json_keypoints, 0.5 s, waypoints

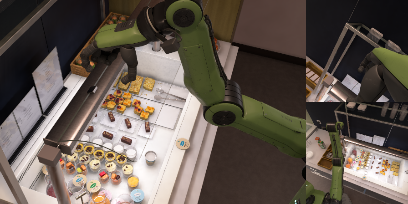R 631 -68 791, 20 8 -98, 98 0 20, 42, tips 15 8 120, 15 85 119, 6 43 74, -10 40 66. Camera 469 440 1283, 8 -67 -73, -98 -17 5
{"arm": {"points": [607.5, -77.6, 908.6, 601.1, -68.2, 785.3, 661.4, -68.4, 797.5], "thumb": [15.4, 7.7, 119.8], "index": [15.3, 85.0, 119.1], "middle": [5.9, 43.4, 74.1], "ring": [-10.1, 40.2, 65.9]}}

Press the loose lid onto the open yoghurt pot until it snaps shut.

{"arm": {"points": [585.2, -137.8, 875.4, 621.2, -122.7, 757.9, 673.2, -127.4, 788.9], "thumb": [15.4, 8.7, 116.7], "index": [14.3, 85.0, 118.1], "middle": [5.9, 43.4, 74.7], "ring": [-10.0, 40.2, 66.0]}}
